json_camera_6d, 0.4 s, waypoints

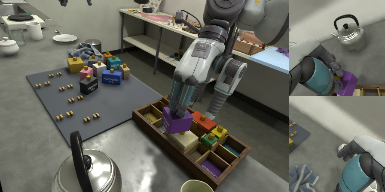R -358 -499 974, -10 82 56, -76 30 -58, 119, tips 21 -14 152, 30 130 154, 6 130 155. L 92 23 470, -11 82 56, 42 -47 78, 6, tips 21 -46 153, 34 -72 155, 9 -72 154. Base. Camera 1339, 10 -82 -56
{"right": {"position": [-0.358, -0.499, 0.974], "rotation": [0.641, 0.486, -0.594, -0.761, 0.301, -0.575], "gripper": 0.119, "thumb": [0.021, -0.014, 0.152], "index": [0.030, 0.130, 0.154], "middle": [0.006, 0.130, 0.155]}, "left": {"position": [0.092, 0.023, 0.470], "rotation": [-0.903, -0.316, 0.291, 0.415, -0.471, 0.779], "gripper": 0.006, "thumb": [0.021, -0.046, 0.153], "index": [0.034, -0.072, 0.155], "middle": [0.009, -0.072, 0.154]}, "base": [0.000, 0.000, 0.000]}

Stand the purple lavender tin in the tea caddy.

{"right": {"position": [-0.358, -0.499, 0.974], "rotation": [0.641, 0.487, -0.593, -0.761, 0.302, -0.575], "gripper": 0.119, "thumb": [0.021, -0.014, 0.152], "index": [0.030, 0.130, 0.154], "middle": [0.006, 0.130, 0.155]}, "left": {"position": [0.186, 0.088, 0.424], "rotation": [-0.992, -0.124, 0.007, 0.074, -0.546, 0.834], "gripper": 0.000, "thumb": [0.023, -0.055, 0.150], "index": [0.032, -0.066, 0.153], "middle": [0.009, -0.069, 0.153]}, "base": [0.000, 0.000, 0.000]}
